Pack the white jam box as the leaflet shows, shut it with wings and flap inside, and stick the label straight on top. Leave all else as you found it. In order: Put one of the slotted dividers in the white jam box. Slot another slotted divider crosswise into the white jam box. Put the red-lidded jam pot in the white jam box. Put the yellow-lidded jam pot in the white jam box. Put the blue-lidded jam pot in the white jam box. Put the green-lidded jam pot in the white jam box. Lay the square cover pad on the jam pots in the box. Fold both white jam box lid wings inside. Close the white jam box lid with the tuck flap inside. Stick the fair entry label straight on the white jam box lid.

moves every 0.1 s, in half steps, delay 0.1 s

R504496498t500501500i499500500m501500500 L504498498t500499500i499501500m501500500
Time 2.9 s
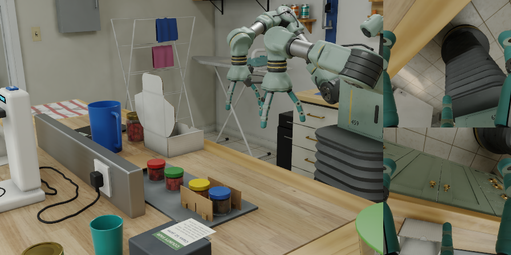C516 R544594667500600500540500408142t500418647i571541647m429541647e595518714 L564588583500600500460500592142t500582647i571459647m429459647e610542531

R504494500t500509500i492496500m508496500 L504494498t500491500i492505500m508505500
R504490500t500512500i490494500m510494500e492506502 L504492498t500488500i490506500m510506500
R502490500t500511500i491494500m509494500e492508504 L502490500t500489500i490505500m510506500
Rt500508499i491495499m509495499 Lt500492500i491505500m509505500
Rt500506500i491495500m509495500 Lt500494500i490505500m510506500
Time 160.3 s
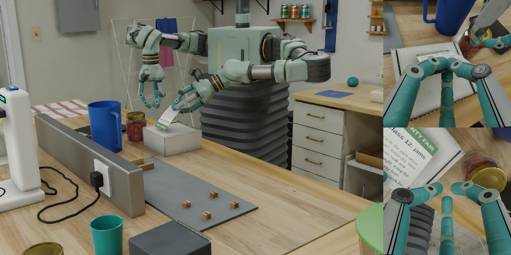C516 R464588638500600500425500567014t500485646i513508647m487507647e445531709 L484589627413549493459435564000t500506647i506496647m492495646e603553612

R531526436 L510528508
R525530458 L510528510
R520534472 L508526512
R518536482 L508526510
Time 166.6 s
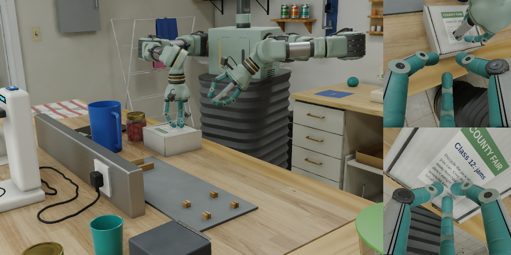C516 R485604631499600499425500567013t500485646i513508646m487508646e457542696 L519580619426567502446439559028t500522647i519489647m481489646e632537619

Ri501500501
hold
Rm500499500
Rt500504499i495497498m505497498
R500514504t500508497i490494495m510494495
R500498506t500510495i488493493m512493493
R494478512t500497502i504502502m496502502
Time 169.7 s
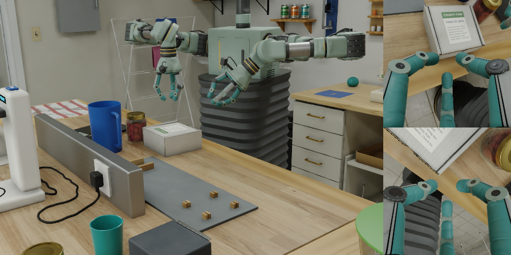C516 R478583650500600500425500567032t500476647i521512647m480512646e443527712 L518580619426567502446439559028t500522647i519489647m481489646e632537619

hold
hold
hold
hold
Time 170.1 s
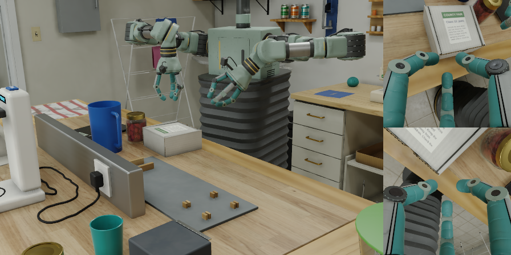C516 R478583650500600500425500567032t500476647i521512647m480512646e443527712 L518580619426567502446439559028t500522647i519489647m481489646e632537619

hold
hold
hold
hold
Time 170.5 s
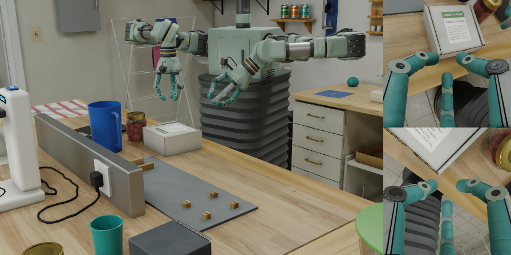C516 R478583651500600500425500567032t500476647i521512647m480512646e443527712 L518580619426567502446439559028t500522647i519489647m481489646e632537619

done
